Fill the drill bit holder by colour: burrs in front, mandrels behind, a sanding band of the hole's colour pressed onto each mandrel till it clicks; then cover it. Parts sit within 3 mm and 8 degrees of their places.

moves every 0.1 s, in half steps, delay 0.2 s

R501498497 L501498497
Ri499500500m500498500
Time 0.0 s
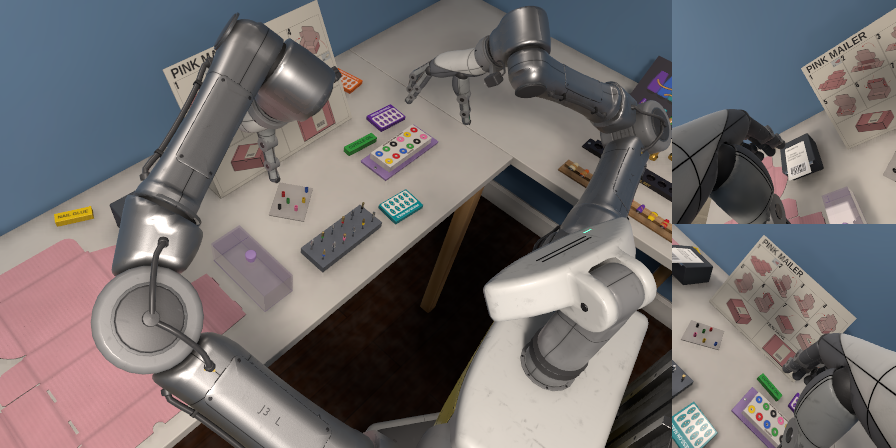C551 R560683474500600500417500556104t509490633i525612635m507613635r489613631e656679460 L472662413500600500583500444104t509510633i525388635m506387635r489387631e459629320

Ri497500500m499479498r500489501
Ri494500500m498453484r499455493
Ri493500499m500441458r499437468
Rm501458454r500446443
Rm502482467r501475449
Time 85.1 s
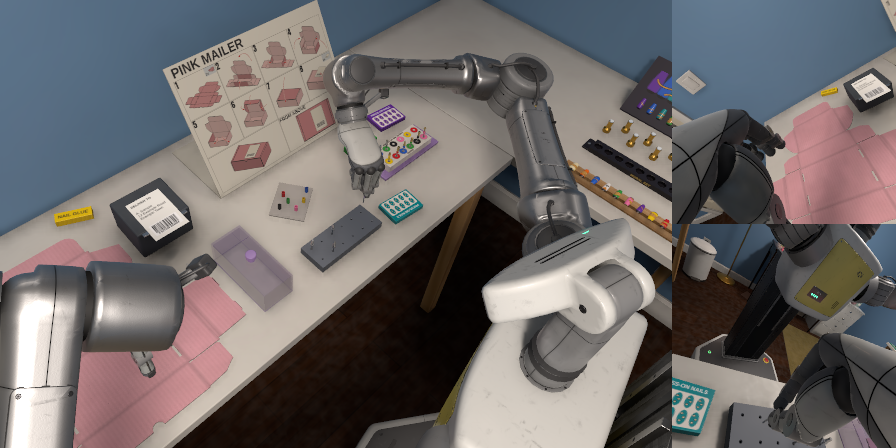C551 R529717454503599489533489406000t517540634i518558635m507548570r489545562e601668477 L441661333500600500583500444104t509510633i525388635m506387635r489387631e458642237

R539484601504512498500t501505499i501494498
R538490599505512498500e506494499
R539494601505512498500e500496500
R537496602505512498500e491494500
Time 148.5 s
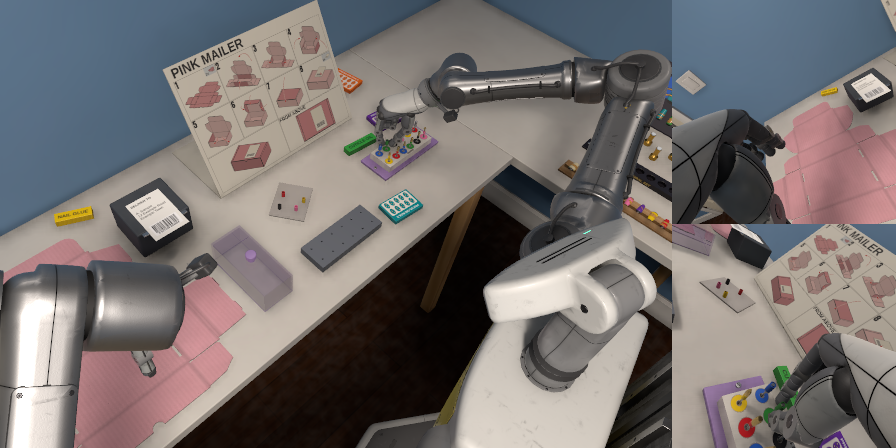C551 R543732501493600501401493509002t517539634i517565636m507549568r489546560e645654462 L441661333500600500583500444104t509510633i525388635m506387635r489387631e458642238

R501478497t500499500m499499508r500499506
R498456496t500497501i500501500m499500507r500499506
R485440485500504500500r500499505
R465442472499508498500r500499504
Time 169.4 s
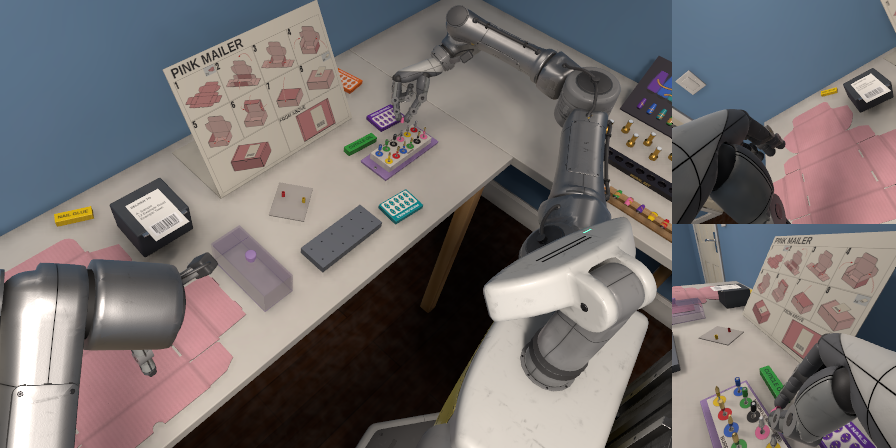C551 R552726516488584446401494513000t517540634i518560635m507548568r489546560e631672472 L441662333500600500583500444104t509510633i525388635m506387635r489387631e458642237

hold
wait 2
R498496496
hold
hold
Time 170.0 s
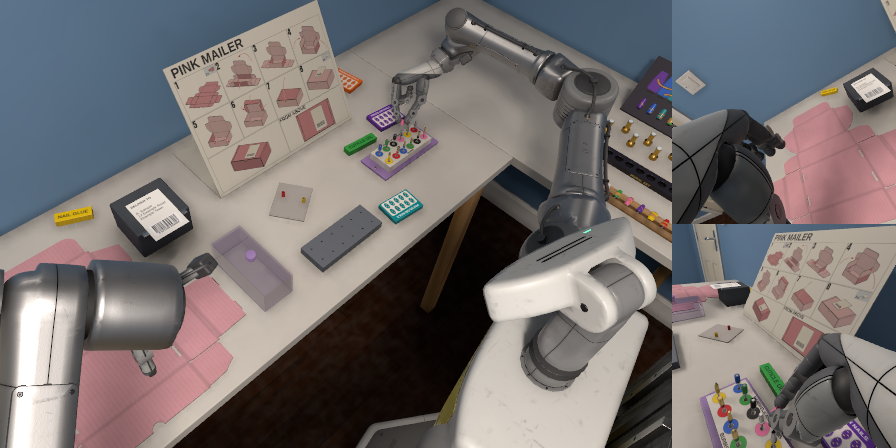C551 R552726516489584447401495513000t517540634i518560635m507548568r489546560e631672472 L441661333500600500583500444104t509510633i525388635m506387635r489387631e458642237

hold
R501498488
R503500481
R503502483
R503504488
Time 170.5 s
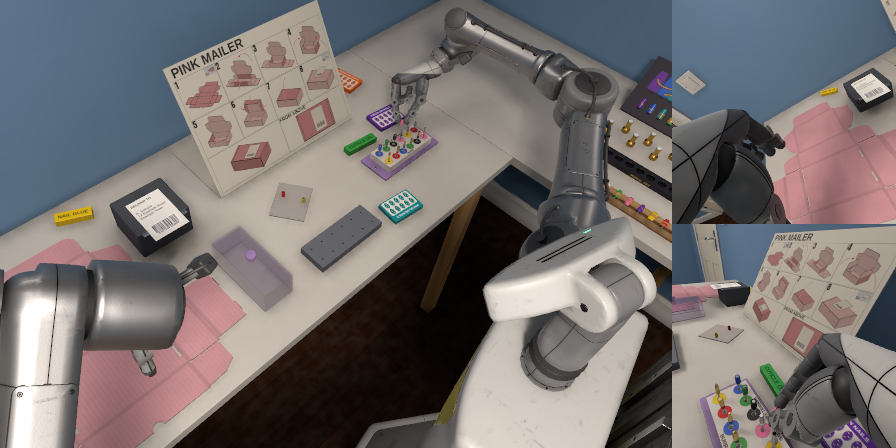C551 R552726515489584447401495513000t517540634i518560635m507548568r489546560e633671471 L441661333500600500583500444104t509510633i525388635m506387635r489387631e458642237

R500504491
R499502494
R500500496
R500500496
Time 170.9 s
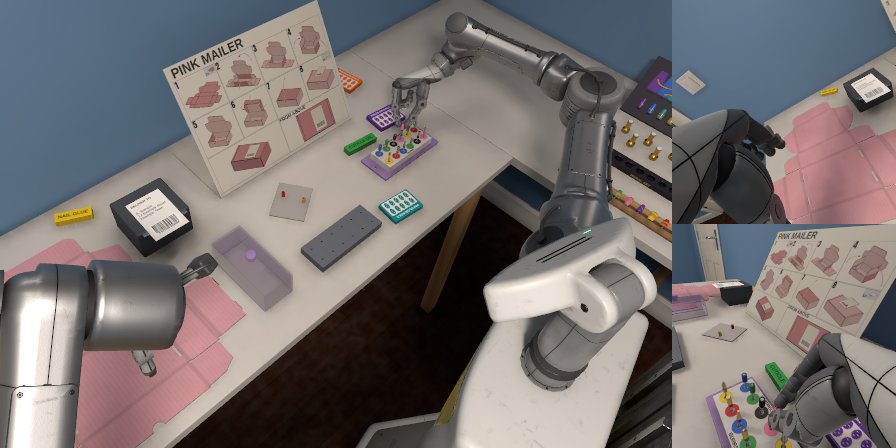C551 R552728513489584447401495513000t517540634i518560635m507548568r489546560e634671471 L441661333500600500583500444104t509510633i525388635m506387635r489387631e458642237

R501498493
R501498493
hold
R500500496502500499500
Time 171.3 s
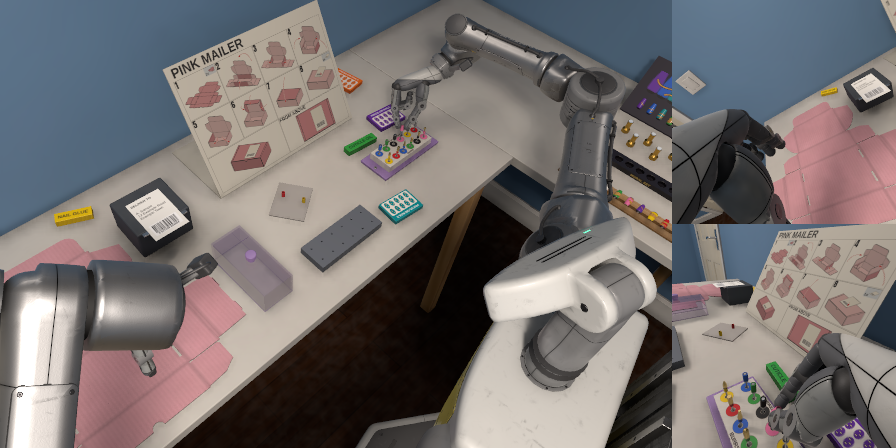C551 R552728512489584447401495513000t517540634i518560635m507548568r489546560e634671471 L441661333500600500583500444104t509510633i525388635m506387635r489387631e458642237

R499498494515500500500
R500494489530500498500
R501490487540500497500
R501492487542500496500
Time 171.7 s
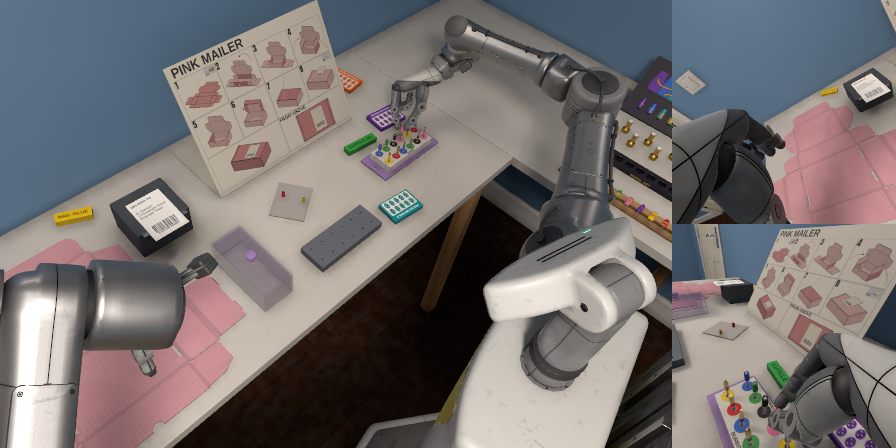C551 R552728512489587452401494512000t517540634i518560635m507548568r489546560e637668469 L441662333500600500583500444104t509510633i525388635m506387635r489387631e458642237

R501496487542500496500
R501498487540500497500
R501498487540500497500
R501498488538500496500
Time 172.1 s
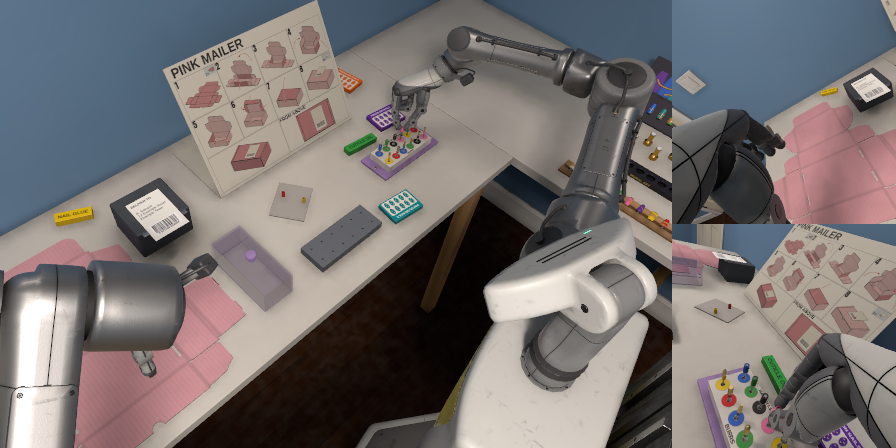C551 R552728511492598479401494510000t517540634i518560635m507548568r489546560e644658464 L441661333500600500583500444104t509510633i525388635m506387635r489387631e458642237

R500498491525500498500
hold
hold
hold
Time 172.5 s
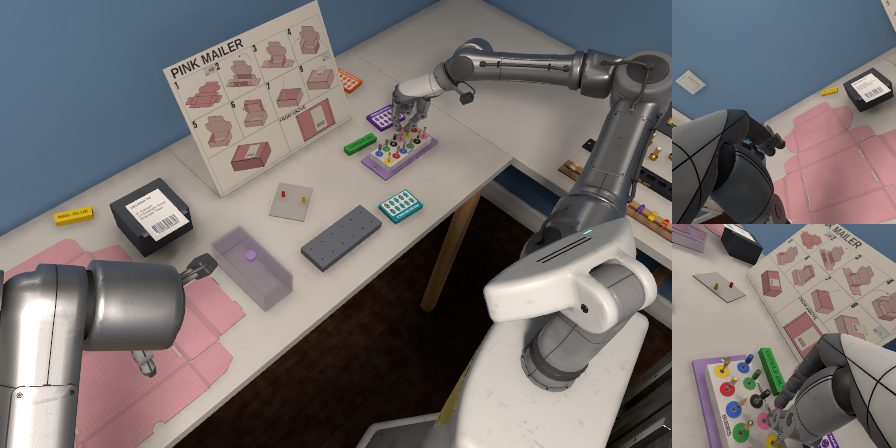C551 R552728510494600501401494509000t517540634i518560635m507548568r489546560e647653460 L441661333500600500583500444104t509510633i525388635m506387635r489387631e458642238

hold
R501496497
hold
R501496497
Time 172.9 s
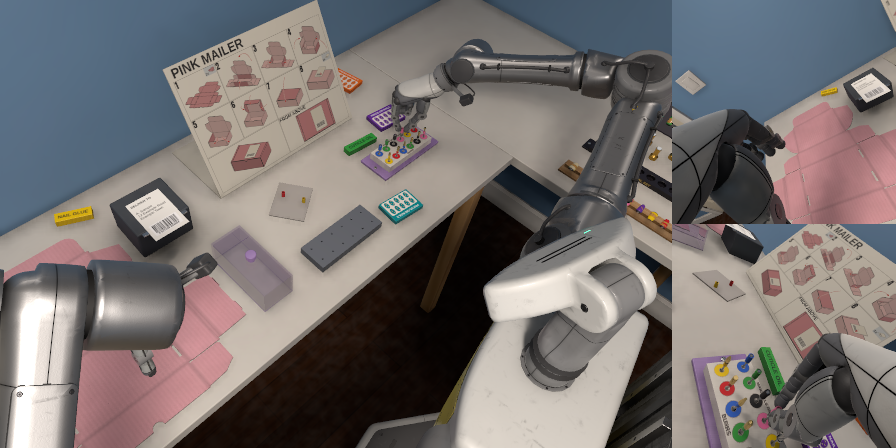C551 R552728510494600501401494509000t517540634i518560635m507548568r489546560e647653460 L441661333500600500583500444104t509510633i525388635m506387635r489387631e458642237

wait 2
R501500497t502517494i503484494m500500501r500500502
R502502499t503528488i505473488r500499502
R502506499t504533484i506468483r500500501
R502508499t504533484i506467482
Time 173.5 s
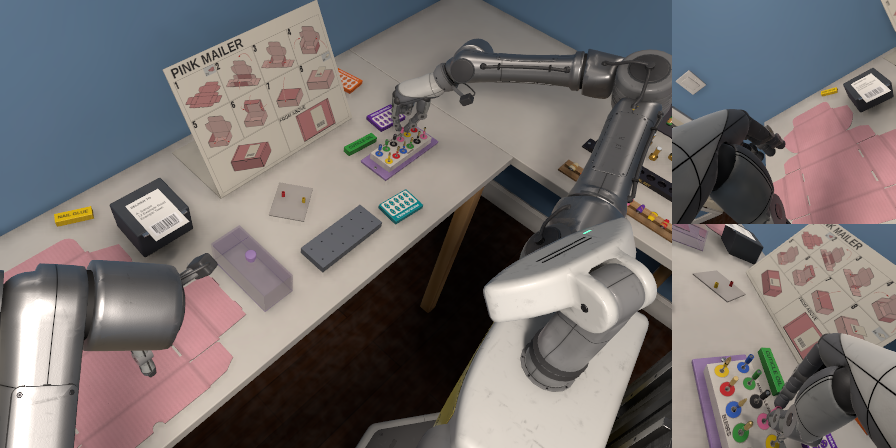C551 R552728510494600501401494509000t517541634i518560635m507548569r489546561e647653460 L441661333500600500583500444104t509510633i525388635m506387635r489387631e458642237

R501510497t504533484m500500499r500501499
R501510497t504533484
R501510497t505533484
R502514499t504533484
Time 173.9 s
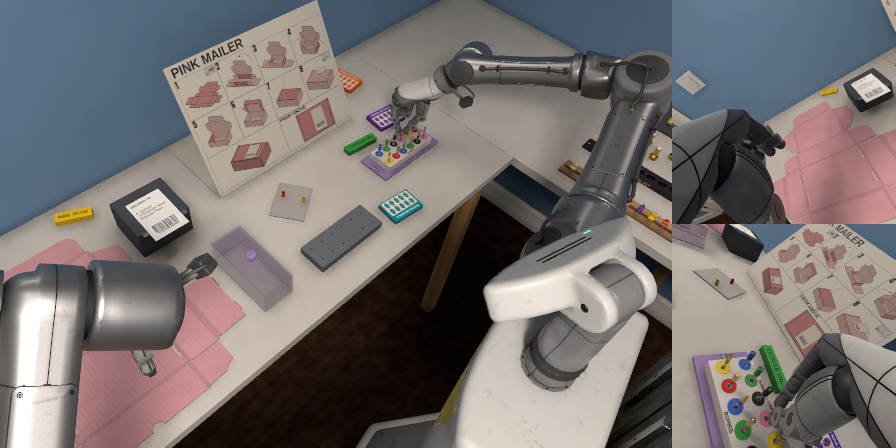C551 R552730510494600501401494509000t517542634i518559635m507548569r489547561e647654461 L441661333500600500583500444104t509510633i525388635m506387635r489387631e458642237

R502518499t504532484
R502520499t503525489i505474488
R504514498t501509497i502491497
R504508498t500499500i501500500
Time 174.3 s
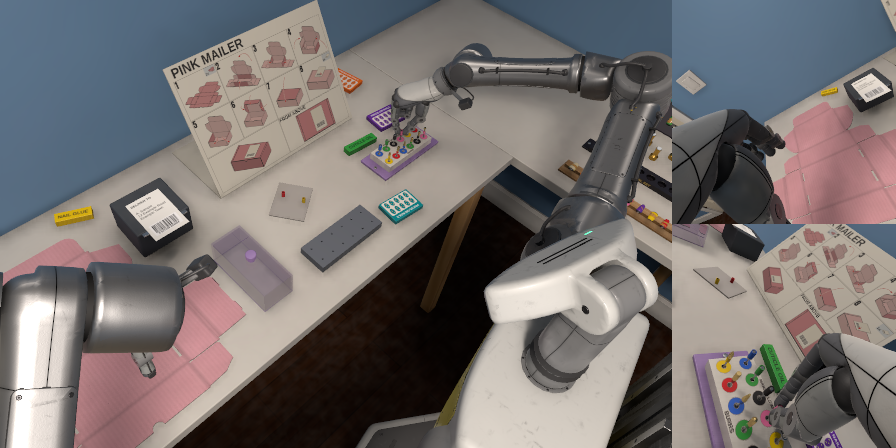C551 R552731510494600501401494509000t517542634i518559635m507548568r489547561e647654461 L441661333500600500583500444104t509510633i525388635m506387635r489387631e458642238

R502496499i500500499
R501496497t500499500i500500499
R501496497t500499500i499500500
Rt499498500i499502500
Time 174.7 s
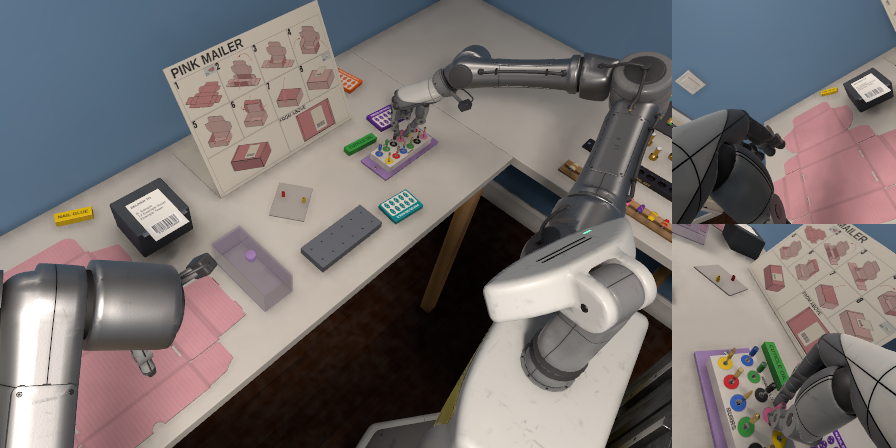C551 R552732510494600501401494509000t517540634i518562636m507548568r489547561e647654461 L441662333500600500583500444104t509510633i525388635m506387635r489387631e458642238

Rt499497500i499503500
hold
Rm500499503r500498503
Rm500497505r500497507
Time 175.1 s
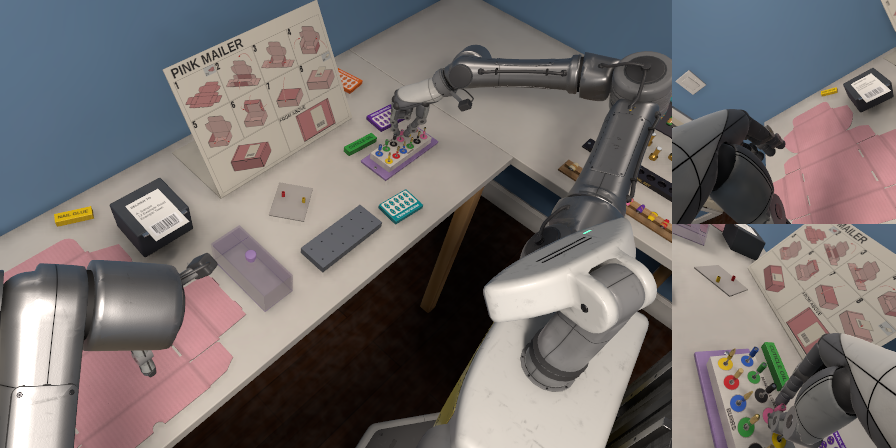C551 R552732510494600501401494509002t516538634i517564636m507548568r489547561e647654461 L441661333500600500583500444104t509510633i525388635m506387635r489387631e458642237

Rm500499507r500497507
Rr500499506
Rm500500503r500500504
Rm499500502r500500503
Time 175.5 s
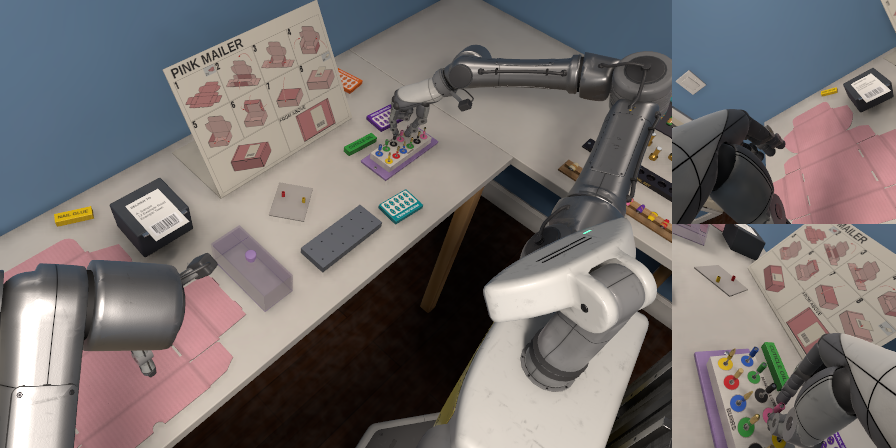C551 R552732510494600501401494509003t516537634i517565636m507546574r489544567e647654461 L441661333500600500583500444104t509510633i525388635m506387635r489387631e458642237

Rm499500502
Rm500500502
R501488497m500500502
R501468497m500500503
R492446493t500498501i500501500
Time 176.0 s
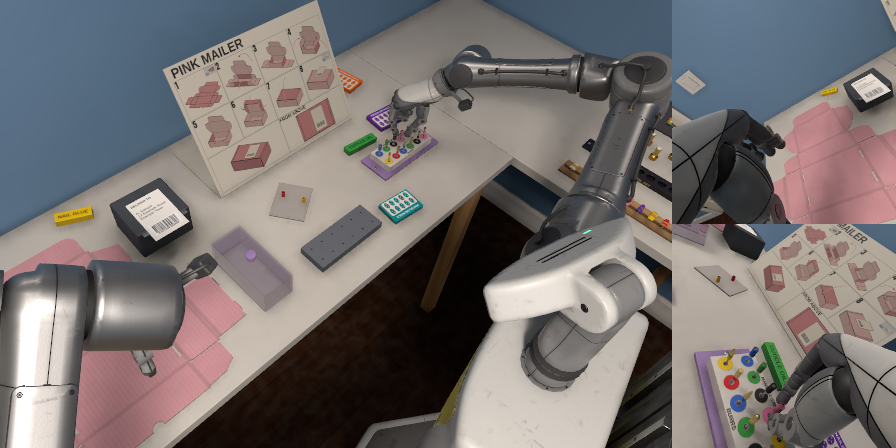C551 R552732510494600501401494509003t516537634i517565636m507546577r489544571e647654461 L441661333500600500583500444104t509510633i525388635m506387635r489387631e458642237

R478432481m500501502
R456442460
R436468441499498498500
R422490429
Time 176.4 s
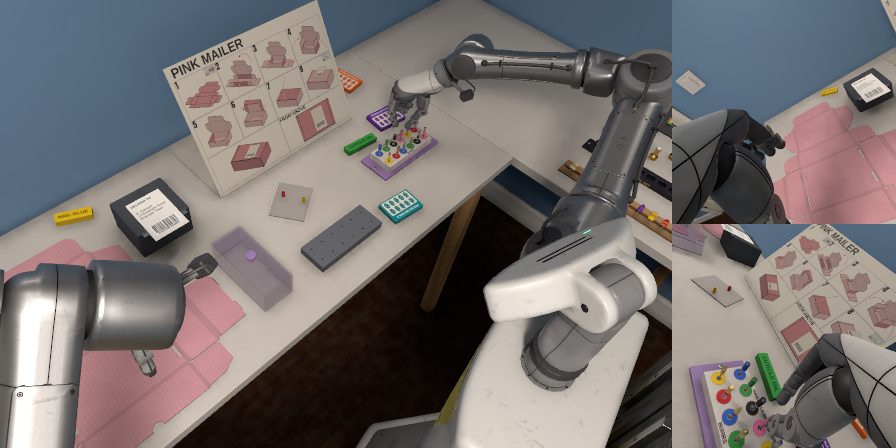C551 R549721508494600501401494509005t516535635i517566636m507547580r489544571e648652460 L441661333500600500583500444104t509510633i525388635m506387635r489387631e458642237

R417500427499498498500
R417504427501500497500e458544534
R417508427501500497500e450546535
R417512427
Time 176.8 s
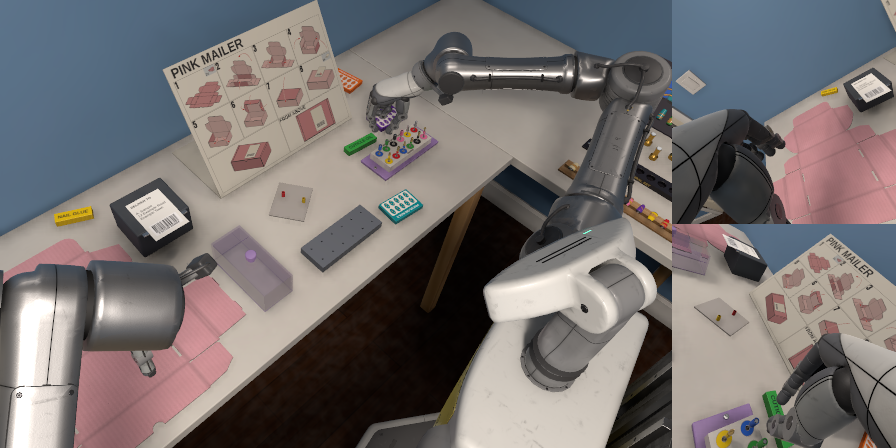C551 R534719494496600500400496508006t516535635i517566636m507547580r489544571e642659465 L440662333500600500583500444104t509510633i525388635m506387635r489387631e458642238

R420520428499498498500
R422526429
R422532429
R424532433499500498500
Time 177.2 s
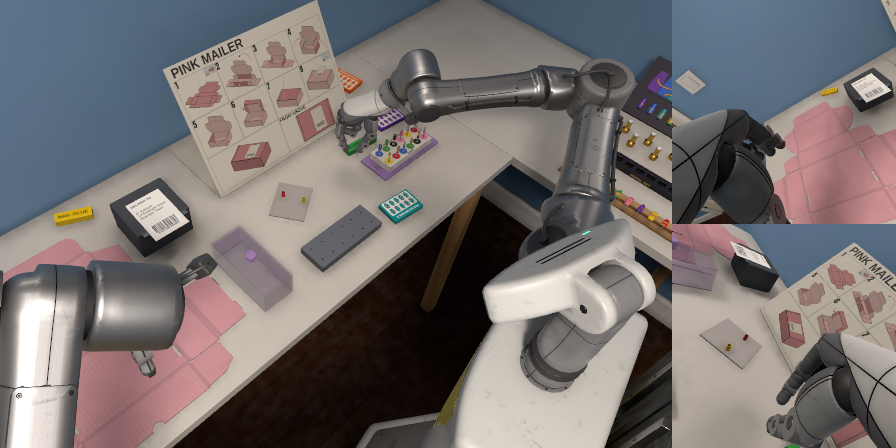C551 R517723480498600500400498508006t516535635i517566636m507547580r489544571e629670472 L441661333500600500583500444104t509510633i525388635m506387635r489387631e458642238

R428532436
R438528444
R451524454500498500500
R469514470
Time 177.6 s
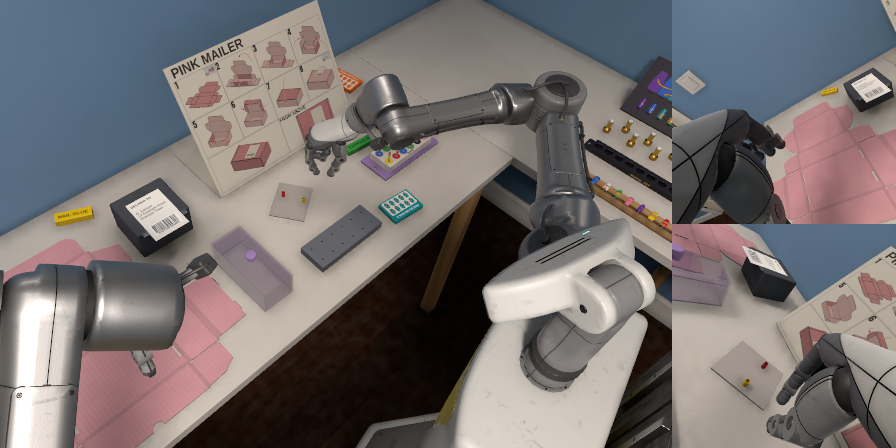C551 R501730467500600500400500508006t516535635i517566636m507547580r489544571e613682477 L440662333500600500583500444104t509510633i525388635m506387635r489387631e458642238

R486504484
R498500496
hold
hold
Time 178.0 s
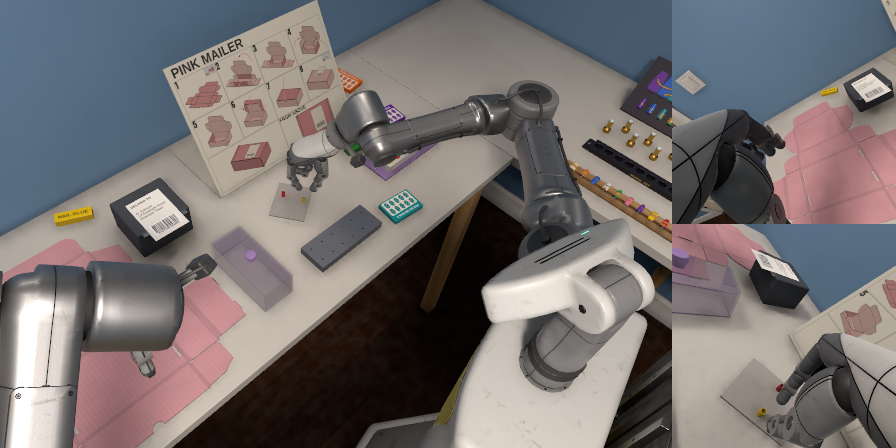C551 R496732462500600500400500507006t516535635i517566636m507547580r489544571e608685477 L440662333500600500583500444104t509510633i525388635m506387635r489387631e458642237

hold
hold
R503500501
hold
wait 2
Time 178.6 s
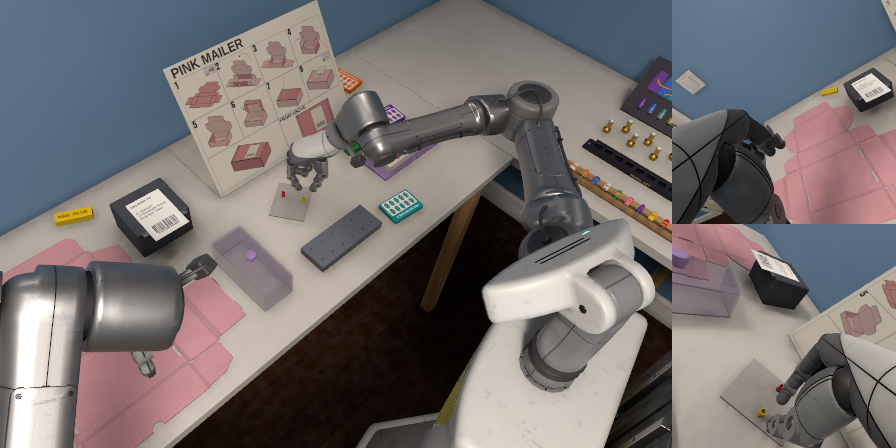C551 R496733462500600500400500507006t516535635i517566636m507547580r489544571e608685477 L440662333500600500583500444104t509510633i525388635m506387635r489387631e458642237

R499512492
R493526485
R494530487
R497524493e491512500
R501516497
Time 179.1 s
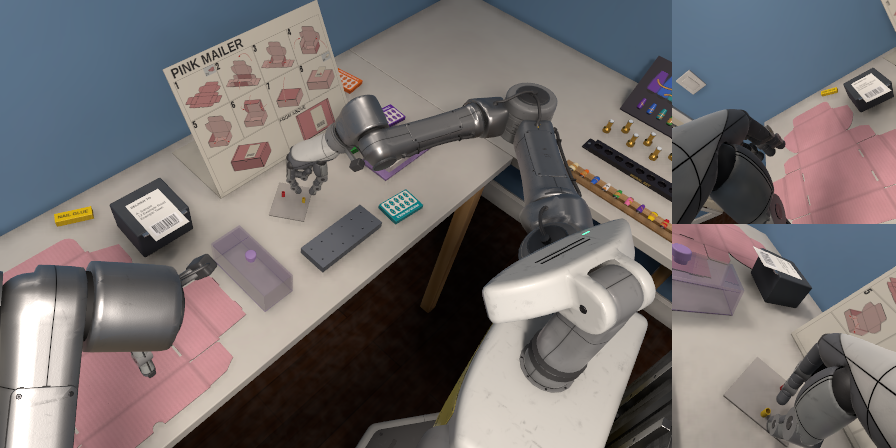C551 R495736461500600500400500507006t516535635i517566636m507547580r489544571e607688477 L440662333500600500583500444104t509510633i525388635m506387635r489387631e458642237

R502508499
R502504499
hold
hold
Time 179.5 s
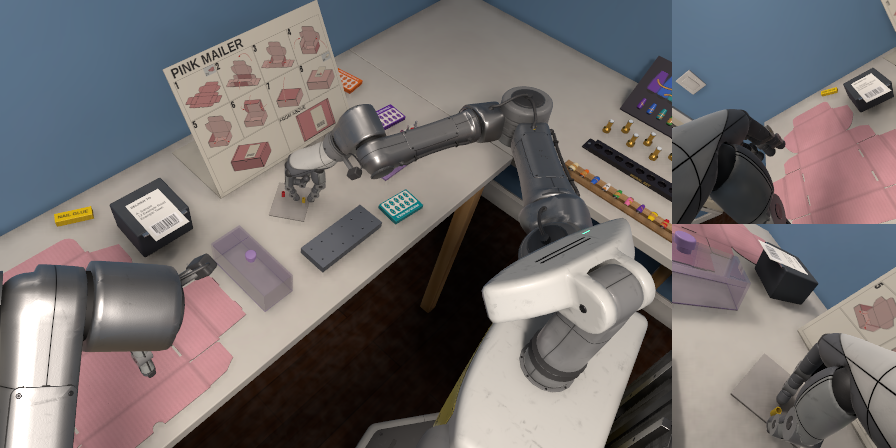C551 R495739460500600500400500507006t516535635i517566636m507547580r489544571e607689477 L441662333500600500583500444104t509510633i525388635m506387635r489387631e458642237

R502498499t501504500i500497500
Rt501507500i500494500
hold
Rt501506500i501494500
Rt500503499i500497499
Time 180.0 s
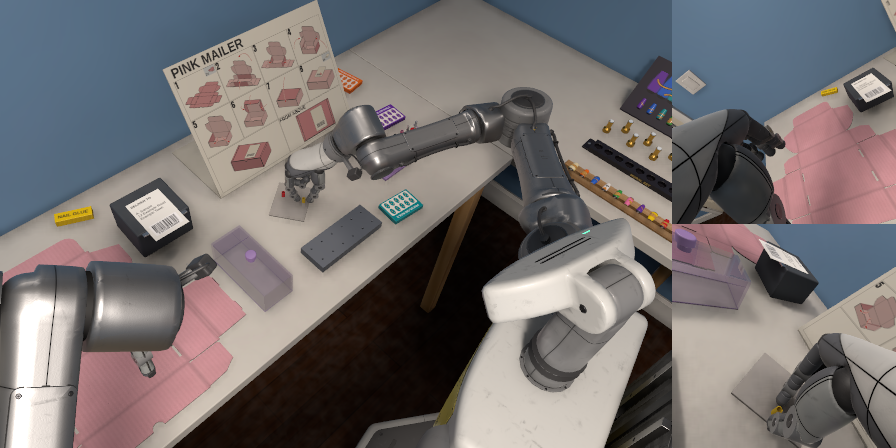C551 R495740460500600500400500507000t517539635i517563636m507547580r489544571e607689477 L440662333500600500583500444104t509510633i525388635m506387635r489387631e458642237

Rt501504498i501495498m500500498r500500499
Ri501496498m500500497r500500498
Rm500500497r500500497
Rm500500497
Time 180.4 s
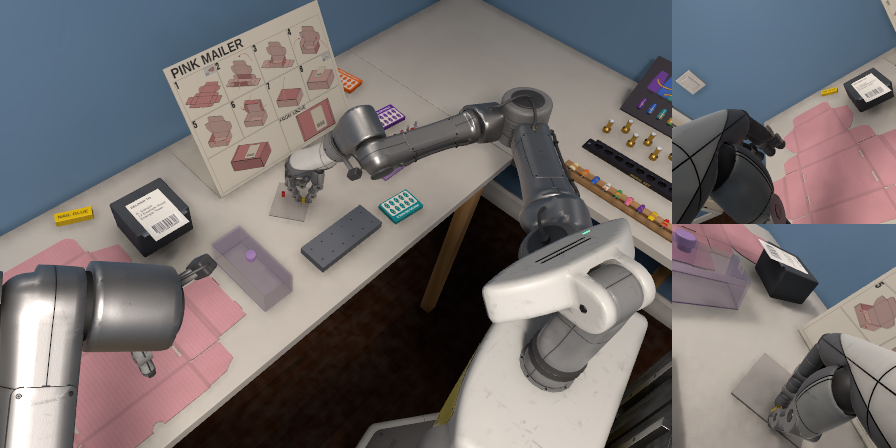C551 R495740460500600500400500507000t517540635i517561636m507547579r489544571e607689477 L440662333500600500583500444104t509510633i525388635m506387635r489387631e458642237

R502496499t501506499i501495499
R502480499t501509497i501492497m500500497r500501497
R506464504t501510497i501491497m500500497
R519450518494500501500t501509497m500500497r500500497
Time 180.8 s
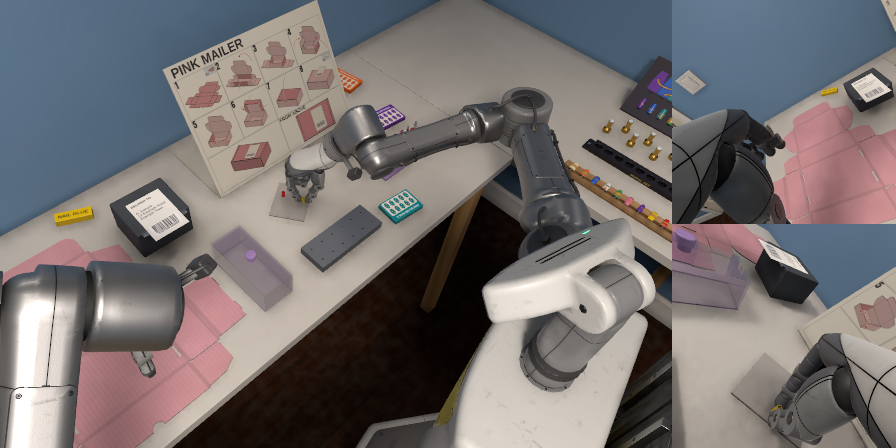C551 R495739460500600500400500507000t517541634i518561636m507547576r489544567e607688477 L440662333500600500583500444104t509510633i525388635m506387635r489387631e458642237

R539446537486502502500t501509497m500500497r500501497
R559454559482502504500
R577472575480502505500t501509497i502491497m500500497r500501497
R582482581480502505500
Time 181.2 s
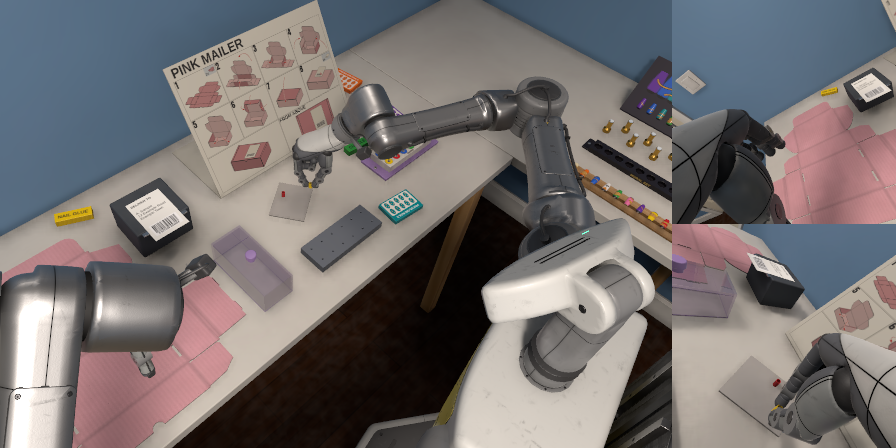C551 R501729467498600492400499508000t517541634i517561636m507548572r489545563e616680476 L440662333500600500583500444104t509510633i525388635m506387635r489387631e458642237

R584484585479502503500t501509497m500500497r500501498
R583484583481500502500
R582484581479500503500
R582484580479502503500t501508498m500501499
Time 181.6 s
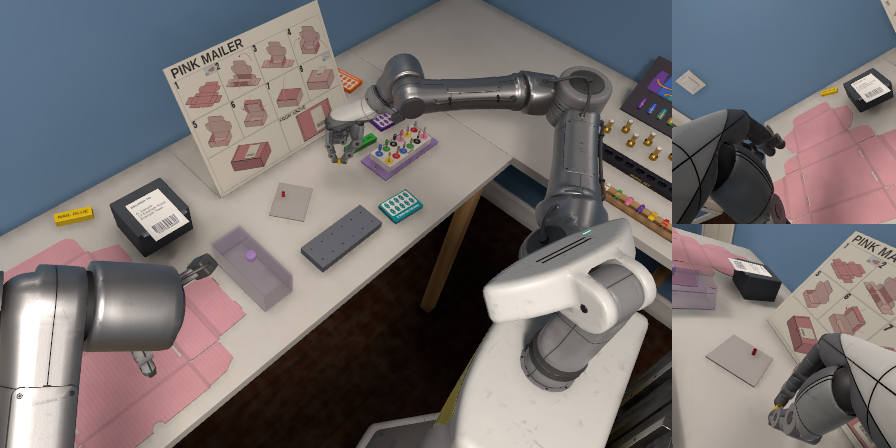C551 R516726481496598480400497509000t517542634i518561636m507548569r489546561e628672473 L441661333500600500583500444104t509510633i525388635m506387635r489387631e458642237

R583484579479502503500
R584484581481500502500
R584484581479500503500e500504500
R582484580479500503500e489508505
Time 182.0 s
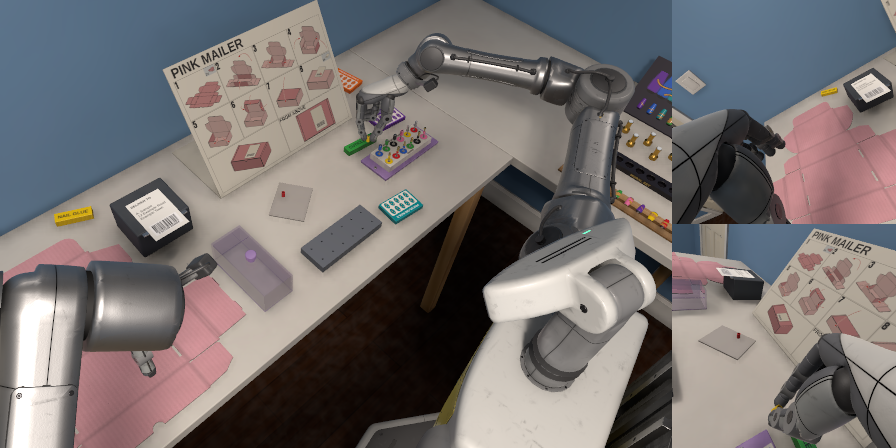C551 R535722500492593465401495510000t517541635i518561636m507549568r489546561e637668469 L441661333500600500583500444104t509510633i525388635m506387635r489387631e458642237

R581486578481500502500e481522511
R574498572481500502500e470532516
R564514561483500501500e464544518
R541530539487500499500e465538516
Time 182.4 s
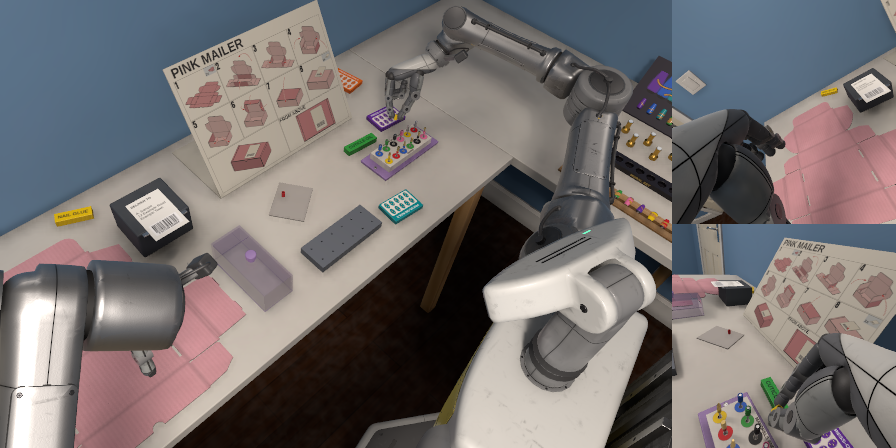C551 R549720514489588454401494511000t517541635i518561636m507549568r489546561e635669470 L441661333500600500583500444104t509510633i525388635m506387635r489387631e458642237

R520540515490500498500e473532512
R504528500e485524507
Re493512503
hold
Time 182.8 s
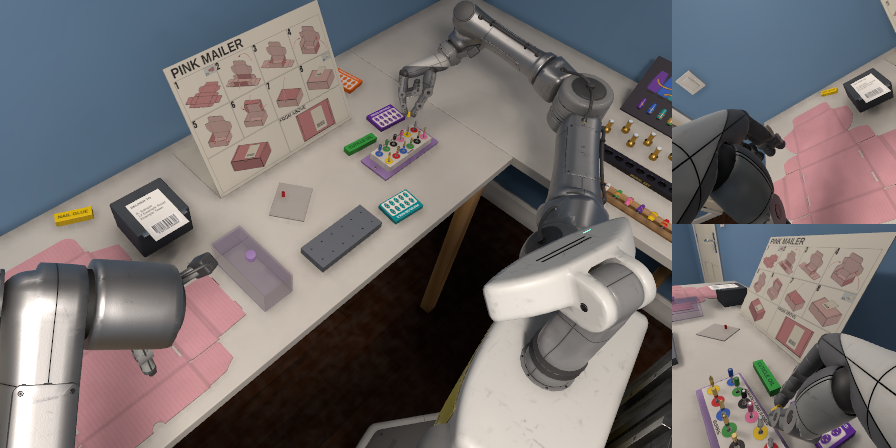C551 R557726521488584446401494512000t517541635i518561636m507549568r489546561e630676472 L441661333500600500583500444104t509510633i525388635m506387635r489387631e458642237

hold
R499498498
hold
R502498495
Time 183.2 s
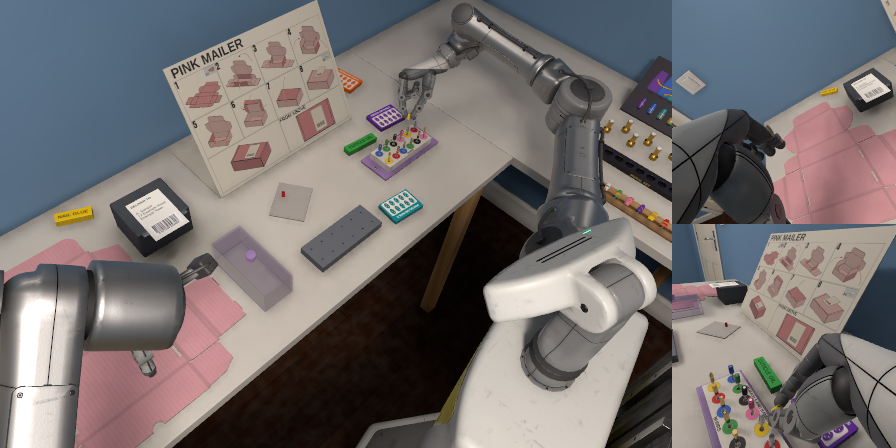C551 R557726521489584447401495512000t517541635i518561636m507549568r489546561e630677473 L441661333500600500583500444104t509510633i525388635m506387635r489387631e458642237

R502500486
R503502481
R502504484
R500504491
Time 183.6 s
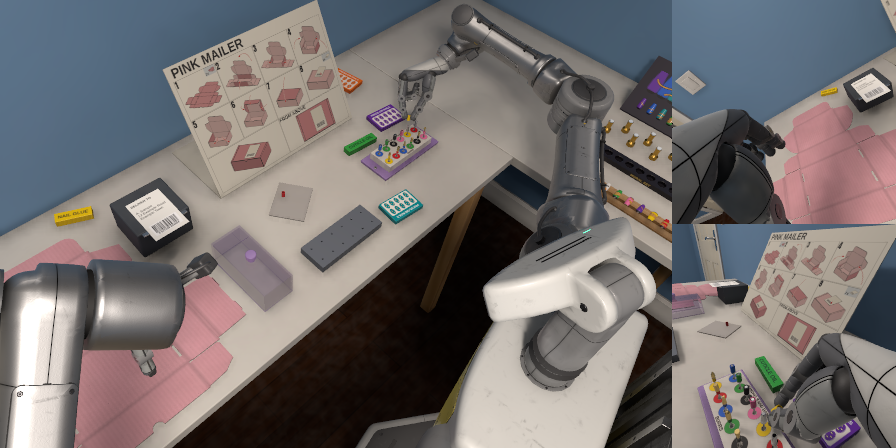C551 R557727519489584447401495512000t517541635i518561636m507549568r489546561e632676472 L441661333500600500583500444104t509510633i525388635m506387635r489387631e458642237

R502504495
R500500496t503509497
R501498493
R500498491
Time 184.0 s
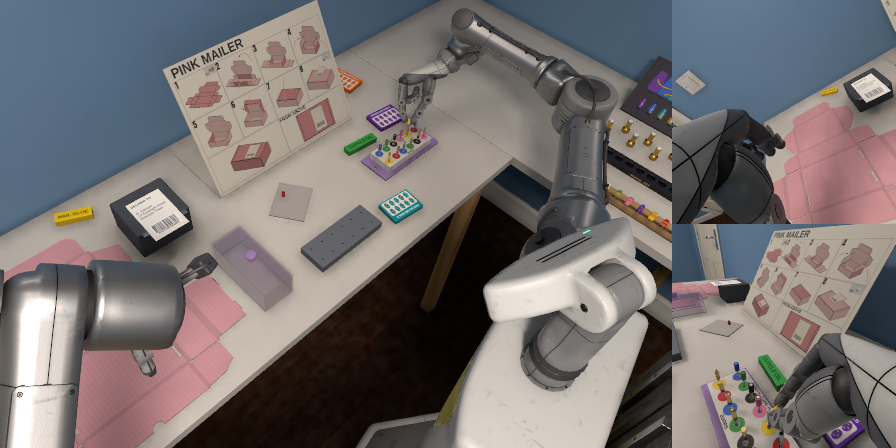C551 R557728518489584447401495512000t517541635i518561636m507549568r489546561e632676472 L441661333500600500583500444104t509510633i525388635m506387635r489387631e458642237

R500498491
R499498494
R500498496
R499498494509500500500
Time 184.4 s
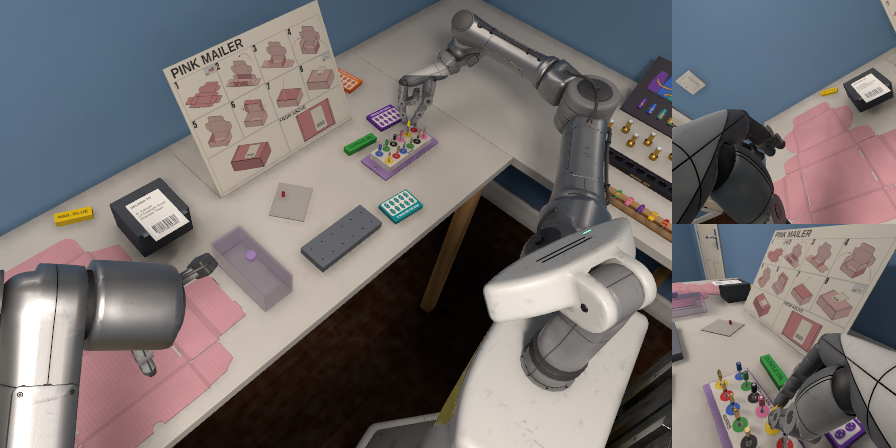C551 R557728517489584447401495512000t517542634i518561636m507549568r489546561e633676471 L441661333500600500583500444104t509510633i525388635m506387635r489387631e458642237

R500494491523500498500
R501492488536500497500
R502492486540500497500
R501494487540500497500
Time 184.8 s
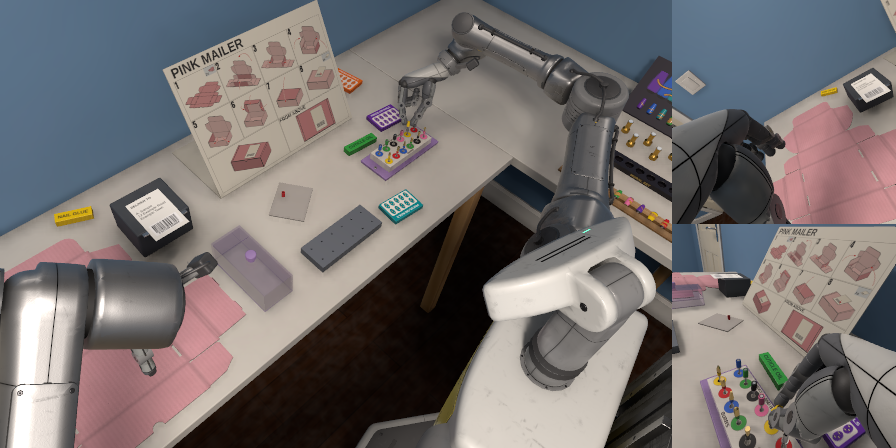C551 R557728517490591459401494511000t517542634i518561636m507549568r489546561e638670469 L441661333500600500583500444104t509510633i525388635m506387635r489387631e458642237

R501496487540500497500t503509497
R501496487540500497500t503509497
R502498486542500496500t503509497
R501498488534500498500t503509497
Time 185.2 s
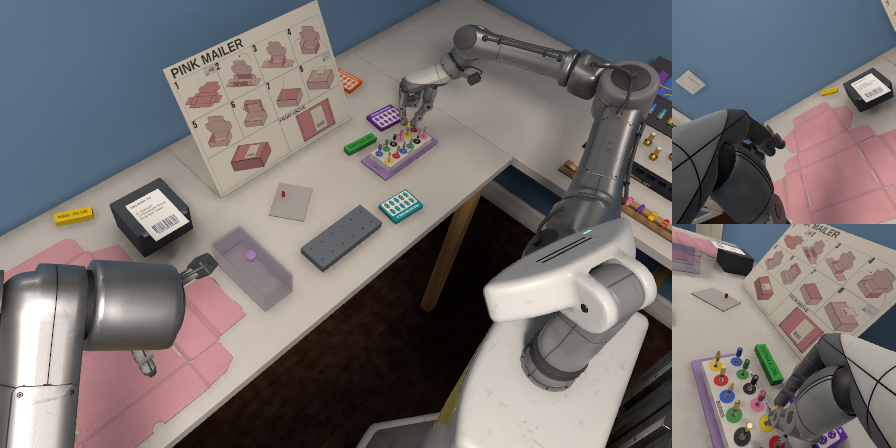C551 R557728515492599486401494510000t517542634i518561636m507549568r489546561e645659463 L441661333500600500583500444104t509510633i525388635m506387635r489387631e458642238

Rt503509497
Rt503509497
Rt503509497
Rt503509498
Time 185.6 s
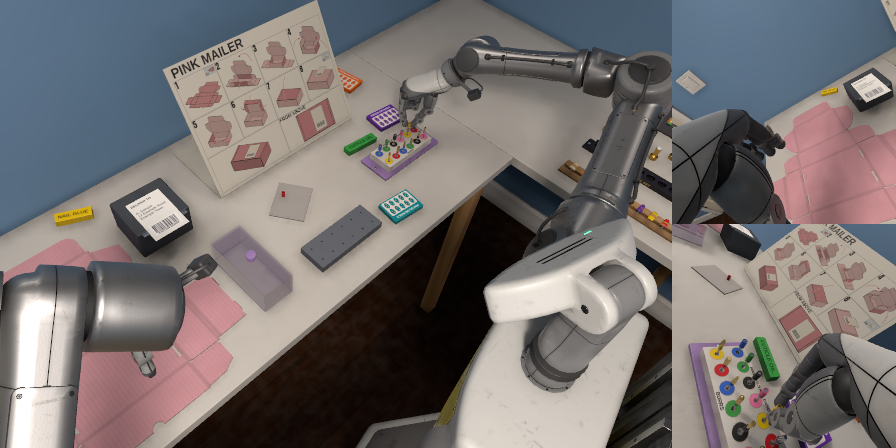C551 R557728515494600501401494509000t517542634i518561636m507549568r489546561e648653460 L441661333500600500583500444104t509510633i525388635m506387635r489387631e458642238

Rt503509498
Rt504509497
Rt504517493i502483493m500500501r500500501
R501502497t506528487i505472487
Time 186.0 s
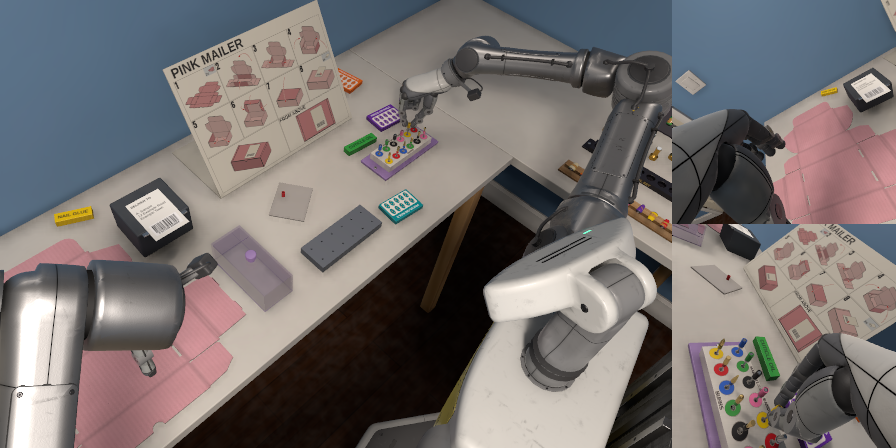C551 R557728515493600500401493509000t517541635i518561636m507549568r489546561e648653460 L441661333500600500583500444104t509510633i525388635m506387635r489387631e458642238

R501506497t506533483i506466482
R502508499t506533484i507466482r500500499
R502508499t506532484m500500499
R501508497t506532484
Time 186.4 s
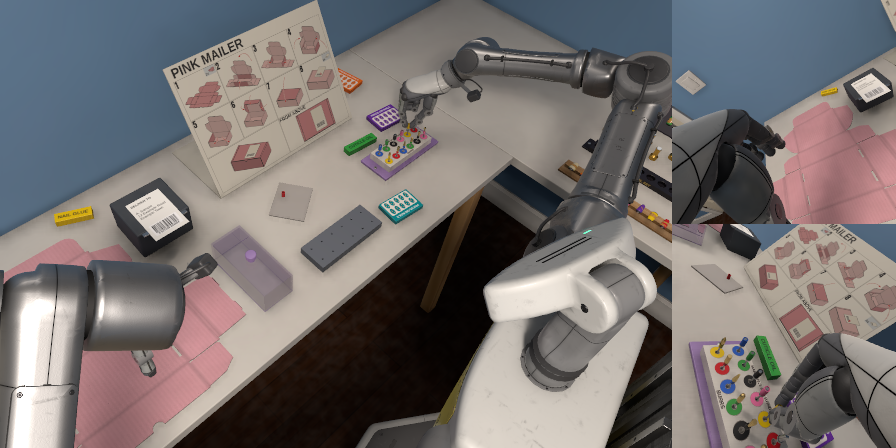C551 R557730515493600500401493509000t517543634i518560635m507549569r489546561e648654460 L441661333500600500583500444104t509510633i525388635m506387635r489387631e458642237

R501510497
R501514497
R502516499
R502520499
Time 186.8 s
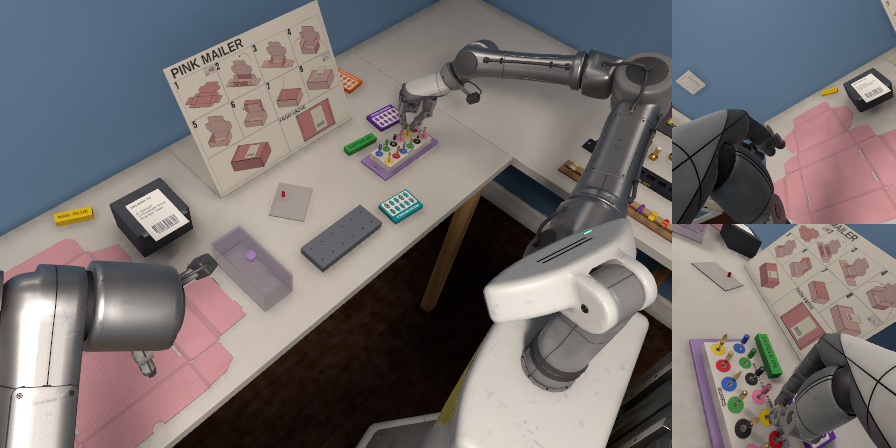C551 R557731515493600501401493509000t517543634i517560635m507549568r489546561e648654460 L441661333500600500583500444104t509510633i525388635m506387635r489387631e458642237

R504518498t503517494i503482493
R504510498t500499500i500499500
R502506499i500501500
hold
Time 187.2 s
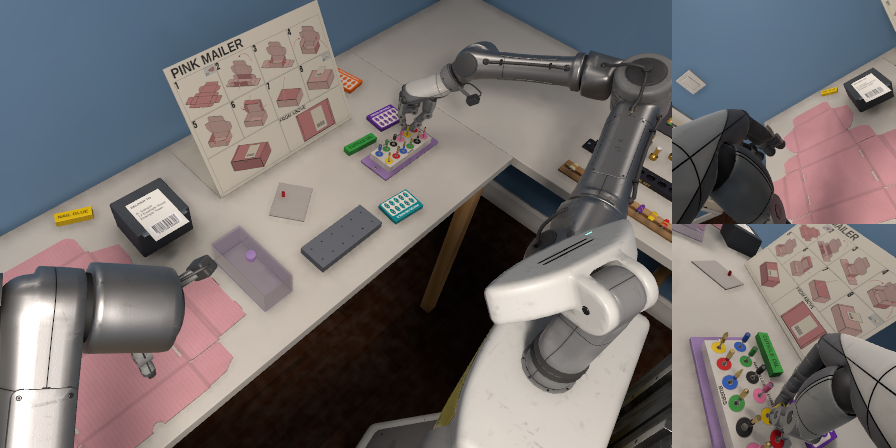C551 R557732515493600501401493509000t517542634i517561636m507549568r489546561e647655461 L440662333500600500583500444104t509510633i525388635m506387635r489387631e458642238

R501496497t500500499
Ri500501500
Rt500497500i500503500
Ri500503499
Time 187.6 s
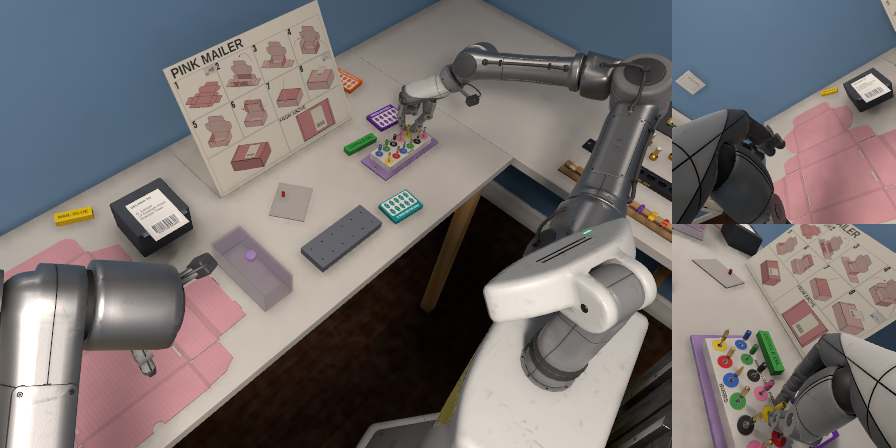C551 R557732515493600500401493509000t517540634i517563636m507549568r489546561e647655461 L441661333500600500583500444104t509510633i525388635m506387635r489387631e458642238

hold
Rt500498500i500501500m500501503r500498504
R501496497m500500505r500499506
R500496496t500499500m500497507r500499506
